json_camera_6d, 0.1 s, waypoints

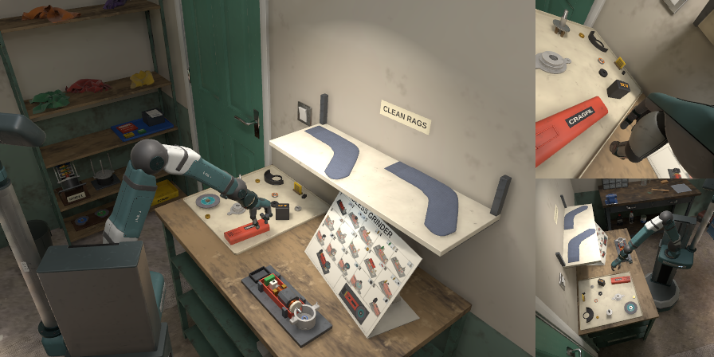R -22 167 1694, 7 87 49, 72 -38 58, 15, tips 15 26 124, 15 68 125, 6 44 74. Base. Camera 1139, -2 -84 -54
{"arm": {"position": [-0.022, 0.167, 1.694], "rotation": [-0.690, -0.315, 0.651, 0.720, -0.384, 0.577], "gripper": 0.015, "thumb": [0.015, 0.026, 0.124], "index": [0.015, 0.068, 0.125], "middle": [0.006, 0.044, 0.074]}, "base": [0.000, 0.000, 0.000]}

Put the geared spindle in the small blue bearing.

{"arm": {"position": [-0.040, 0.131, 1.746], "rotation": [-0.763, -0.271, 0.587, 0.642, -0.421, 0.640], "gripper": 0.015, "thumb": [0.015, 0.025, 0.124], "index": [0.015, 0.067, 0.125], "middle": [0.006, 0.044, 0.075]}, "base": [0.000, 0.000, 0.000]}
